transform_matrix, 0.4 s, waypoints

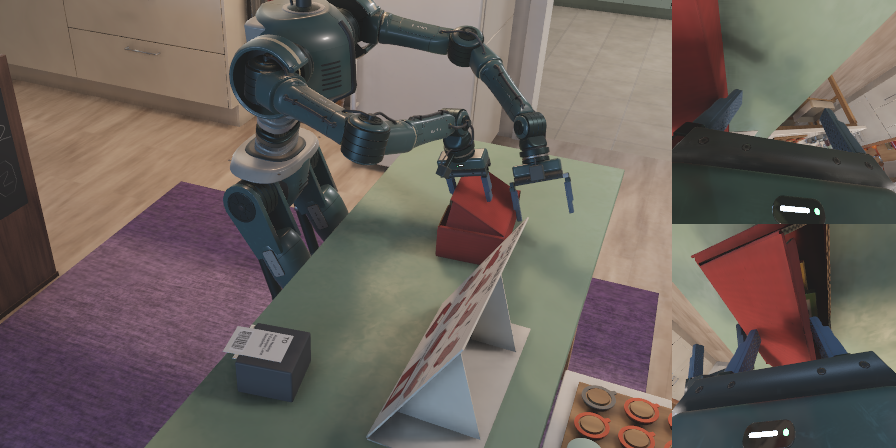R 486 -31 901, 26 18 -95, -96 -1 -27, 69. L 652 16 872, 37 -40 -84, 93 21 31, 109. Base. Camera 842 -1604 1812, -35 77 -53, 91 42 0
right matrix: 0.062 -0.964 0.260 0.486 -0.983 -0.014 0.185 -0.031 -0.174 -0.267 -0.948 0.901; gripper: 0.069
left matrix: -0.054 0.926 0.374 0.652 0.892 0.213 -0.399 0.016 -0.449 0.312 -0.837 0.872; gripper: 0.109
base: 0.000 0.000 0.000

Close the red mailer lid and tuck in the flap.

right matrix: 0.056 -0.936 0.347 0.481 -0.982 0.010 0.187 -0.032 -0.179 -0.351 -0.919 0.888; gripper: 0.068
left matrix: -0.054 0.926 0.375 0.652 0.892 0.213 -0.398 0.016 -0.448 0.313 -0.837 0.871; gripper: 0.110
